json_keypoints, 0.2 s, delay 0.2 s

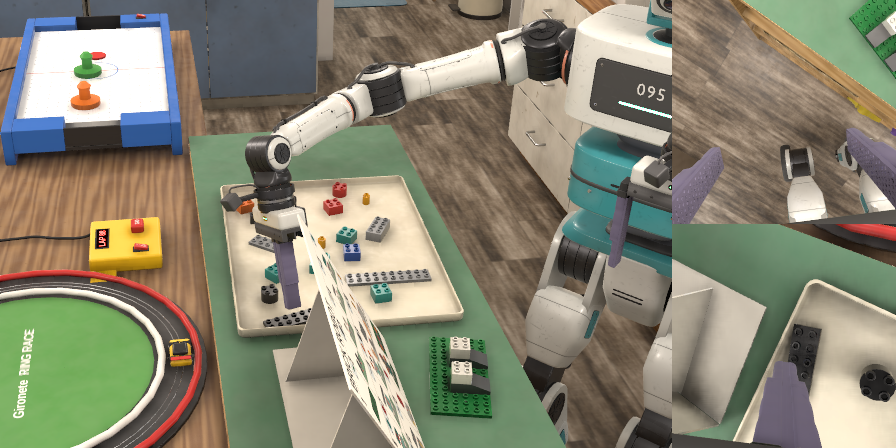R 587 -401 52, 16 34 -93, -41 -83 -37, 0. L 414 151 253, 0 0 -100, 0 -100 0, 128. Base. Camera 1664 483 1042, -69 -51 -51, -60 80 2
{"right": {"points": [567.7, -441.0, 163.5, 591.3, -392.5, 55.9, 583.0, -409.1, 48.4]}, "left": {"points": [413.8, 151.1, 372.9, 414.0, 77.2, 252.8, 413.8, 225.2, 252.9]}, "base": [0.0, 0.0, 0.000]}

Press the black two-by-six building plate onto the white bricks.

{"right": {"points": [567.3, -440.8, 155.0, 591.4, -392.1, 47.5, 582.6, -409.8, 39.6]}, "left": {"points": [413.8, 151.3, 372.8, 413.9, 77.3, 252.8, 413.7, 225.3, 252.8]}}
